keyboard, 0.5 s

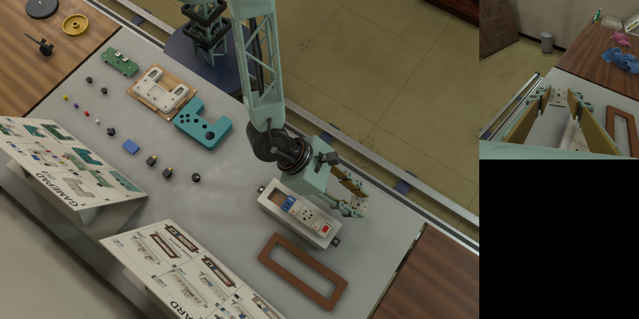R 275 1025 312, 70 67 -24, -31 -2 -95, 46. Base. Camera 1124, -3 92 39, 100 3 0

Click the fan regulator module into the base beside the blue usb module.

> a44 r13 w13 i3 e24 l3 x9
